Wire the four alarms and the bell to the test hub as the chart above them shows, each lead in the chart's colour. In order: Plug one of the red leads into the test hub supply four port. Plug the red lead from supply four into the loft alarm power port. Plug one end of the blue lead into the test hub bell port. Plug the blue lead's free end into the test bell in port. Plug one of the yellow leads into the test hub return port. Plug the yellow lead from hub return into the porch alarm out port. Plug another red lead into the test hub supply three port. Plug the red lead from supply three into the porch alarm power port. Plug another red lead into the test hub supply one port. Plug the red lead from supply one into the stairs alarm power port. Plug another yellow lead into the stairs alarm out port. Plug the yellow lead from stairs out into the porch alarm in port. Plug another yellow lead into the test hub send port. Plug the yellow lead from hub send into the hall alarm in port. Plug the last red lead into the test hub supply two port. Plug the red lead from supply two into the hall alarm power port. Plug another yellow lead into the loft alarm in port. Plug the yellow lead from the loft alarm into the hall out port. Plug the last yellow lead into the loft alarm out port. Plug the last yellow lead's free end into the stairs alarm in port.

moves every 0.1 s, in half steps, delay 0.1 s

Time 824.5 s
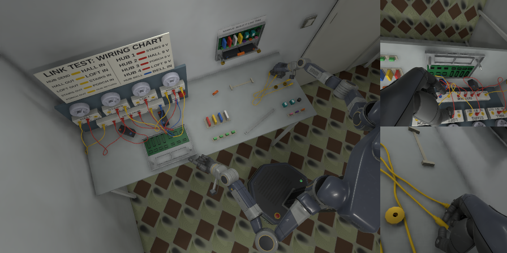C570 R641871483500600500411500546002t518534607i518558608m506543574r490540566l478539560e707797412 L494810315410500544489403477016t515475625i515431626m507456574r490460566l479461559e576780223

Rt501503497i501496497m500500499r500500498l501500499
Rt501508495i502492495m500500497r500500497l501500497
Rt501512494i502489494
Rm500500497r500500497l501500497
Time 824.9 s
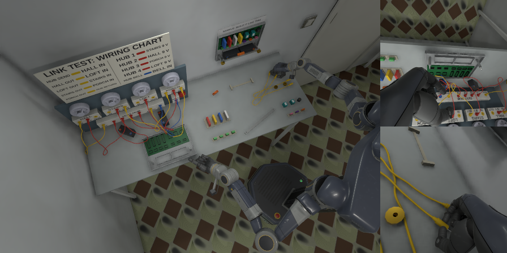C570 R641871483500600500411500546000t518534606i519556607m506543572r490540564l479539558e707797412 L494810315410500544489403477016t515475625i515431626m507456574r490460566l479461559e576780223

R500494497t501513494i502488494m500500497r500500497l501500497
R500488497m500500497r500500497
R502470496m500500497r500500497l500500498e516486507
R501454494i501488492m500500497r500500497l500500498e526478510
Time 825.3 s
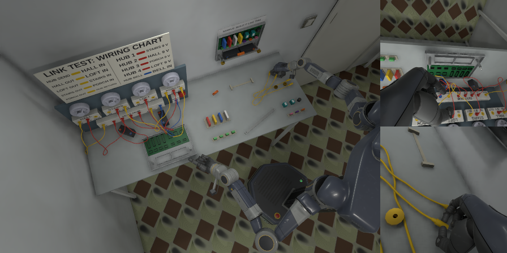C570 R641868482500600499411500546000t518535606i520556608m507544569r490540560l479539555e709795413 L494811315410500544489403477016t515475625i515431626m507456574r490460566l479461559e576780223

R498438491503502503500
R494426489502502506500m500500497r500501498l500501498
R491418489506504511500
R488416489508506516500e543484493
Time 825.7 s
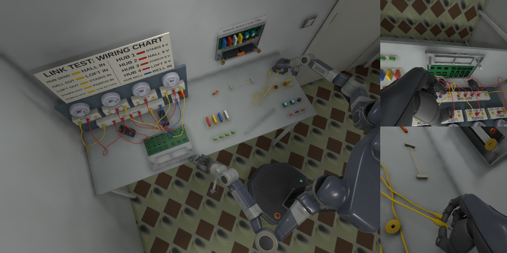C570 R639853481495600503412495547000t518535606i521556608m507544565r490540558l479540552e718792413 L495810315410500544489403477016t515475625i515431626m507456574r490460566l479461559e576780223

R487418487510508518500t502513493m500501498r499501499l500501499
R487420485510508518500
R486426480508504516500
R484430477507502515500m500501499r500501499l500501499
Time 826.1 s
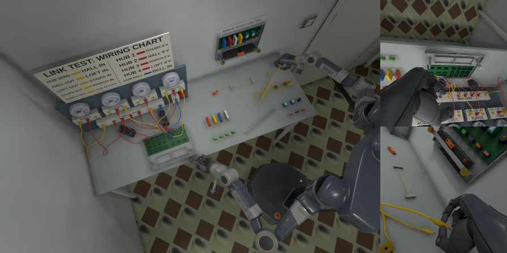C570 R636837478484598510416481551000t518535606i521556608m507545563r490541557l478541552e725790411 L495810315410500544489403477016t515475625i515431626m507456574r490460566l479461559e576780223

R484432474507504512500e522488495
R486432473507504512500e519486498
R486434473507502512500r500502499e516488497
R484434474507502512500
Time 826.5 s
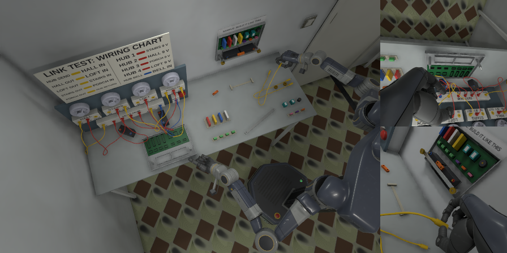C570 R631820472474595517420469551000t518535606i521556608m507545563r490542556l478542551e731787409 L494810315410500544489403477016t515475625i515431626m507456574r490460566l479461559e576780223

R484434474507502512500
R484434474506502511500
R488436476506502511500
R488438479506502511500e504492502
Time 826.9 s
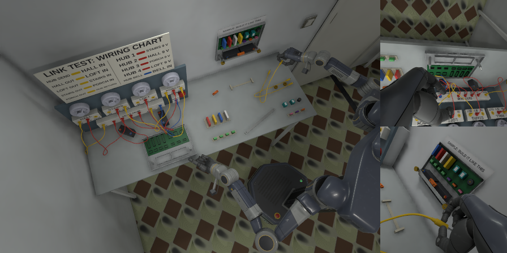C570 R628808468468592522423461551000t518535606i521556608m507545563r490543556l478542551e733786408 L494810315410500544489403477016t515475625i515431626m507456574r490460566l479461559e576780223

R490442482506502511500e504488505
R493446485506500511500
R494446489505500509500
R494446489505500509500
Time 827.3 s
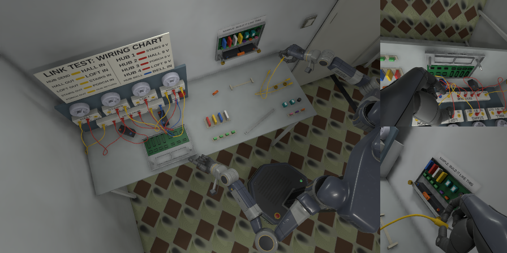C570 R625793465460588526427452549000t518535606i521556608m507545563r490543556l478542551e734784409 L494810315410500544489403477016t515475625i515431626m507456574r490460566l479461559e576780223

R494446489506500508500
R495448488506500508500e499486506
R494446487506498511500e499486506
R495446488506500511500e499488506
